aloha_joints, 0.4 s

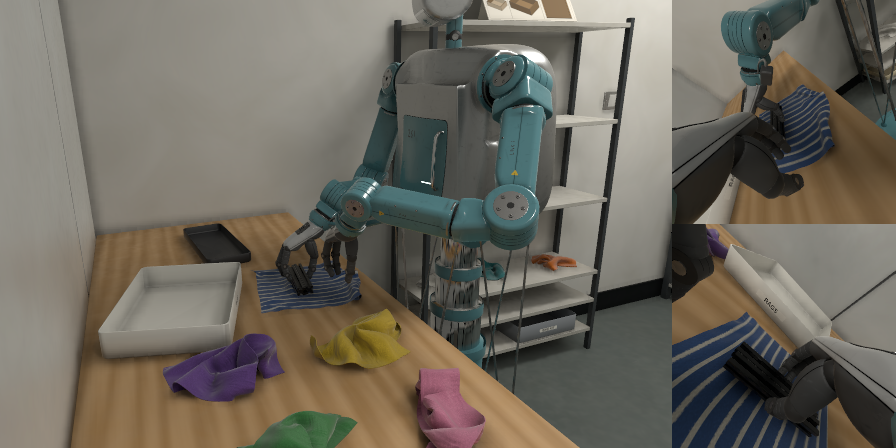R joints 16 12 -47 101 -15 -79 58, 427 -80 33, 1 0 -100, 99 -15 1, 35, tips 15 23 124, 21 72 125, 4 73 125. L joints 32 36 -50 106 64 -65 -33, 381 91 92, 0 0 -100, -17 99 0, 35, tips 15 -22 124, 21 -72 125, 4 -72 125. Torso joints 376. Base. Camera 800 1097 532, -36 -89 -29, -92 38 -2
[0.566, 0.624, -0.877, 1.858, 1.109, -1.127, -0.582, 0.37, 0.015, -0.022, 0.124, 0.021, -0.072, 0.125, 0.004, -0.072, 0.125, 0.283, 0.211, -0.818, 1.758, -0.255, -1.376, 1.013, 0.36, 0.015, 0.023, 0.124, 0.021, 0.072, 0.125, 0.004, 0.073, 0.125, 0.376, 0.000, 0.000, 0.000]

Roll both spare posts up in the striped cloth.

[0.566, 0.624, -0.877, 1.859, 1.109, -1.127, -0.582, 0.36, 0.015, -0.022, 0.124, 0.021, -0.072, 0.125, 0.004, -0.072, 0.125, 0.278, 0.209, -0.818, 1.724, -0.262, -1.340, 1.022, 0.29, 0.015, 0.025, 0.124, 0.021, 0.071, 0.125, 0.004, 0.073, 0.125, 0.376, 0.000, 0.000, 0.000]
